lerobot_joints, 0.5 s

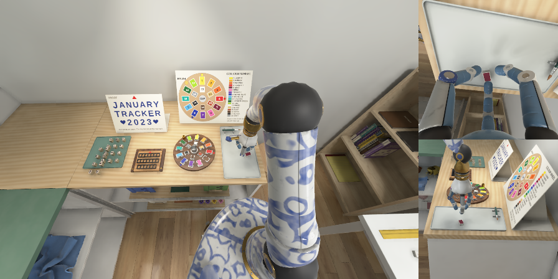R joints -40 34 -19 113 18 37 7, 448 176 64, 0 0 -100, 100 4 0, 30, tips 0 -23 147, 20 11 146, -20 12 146. Torso joints 532. Base. Camera 6 179 745, 52 22 -82, 39 -92 0
{"j1.pos": -39.8, "j2.pos": 33.5, "j3.pos": -19.1, "j4.pos": 112.5, "j5.pos": 18.0, "j6.pos": 37.0, "j7.pos": 6.8, "grip.pos": 21, "thumb_x.pos": 0.0, "thumb_y.pos": -23.1, "thumb_z.pos": 146.5, "index_x.pos": 20.1, "index_y.pos": 11.2, "index_z.pos": 146.2, "middle_x.pos": -19.8, "middle_y.pos": 11.5, "middle_z.pos": 146.4, "t1.pos": 532.2, "forward.pos": 0.0, "left.pos": 0.0, "turn_left.pos": 0.0}

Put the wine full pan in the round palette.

{"j1.pos": -32.6, "j2.pos": 36.9, "j3.pos": -16.7, "j4.pos": 112.2, "j5.pos": 18.1, "j6.pos": 33.7, "j7.pos": -8.5, "grip.pos": 21, "thumb_x.pos": 0.0, "thumb_y.pos": -23.2, "thumb_z.pos": 146.5, "index_x.pos": 20.1, "index_y.pos": 12.0, "index_z.pos": 146.6, "middle_x.pos": -19.5, "middle_y.pos": 11.1, "middle_z.pos": 146.4, "t1.pos": 532.6, "forward.pos": 0.1, "left.pos": 0.3, "turn_left.pos": 0.0}
